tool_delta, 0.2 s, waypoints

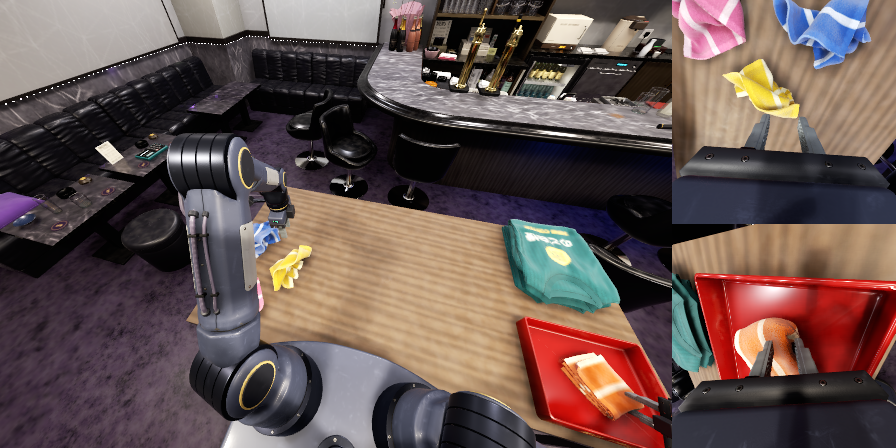R 801 774 18, 10 86 49, -9 50 -86, 30. L -182 627 505, 0 100 0, 6 0 100, 40. Base. Camera 820, 0 76 65, 100 0 0

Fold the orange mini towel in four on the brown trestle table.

R499505486 L500500500500500500500 B500500500
